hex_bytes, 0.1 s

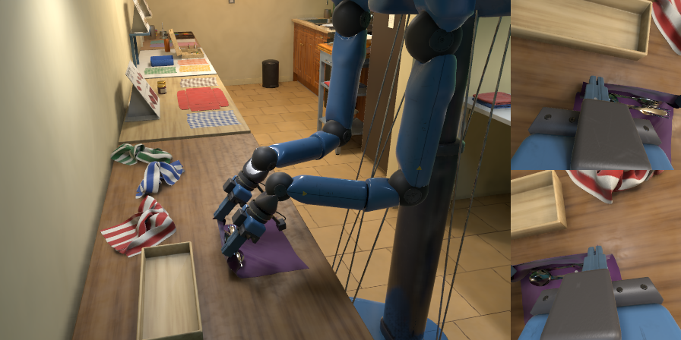R -122 669 1117, -62 77 -12, -19 0 98, 2. L -85 669 936, -62 78 -13, -20 0 98, 2. Base. Camera 1540, -1 42 91, 100 2 0

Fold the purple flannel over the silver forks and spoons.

7B57FE7DC800876802F6A7C27FF7E0806887807F6D800800800
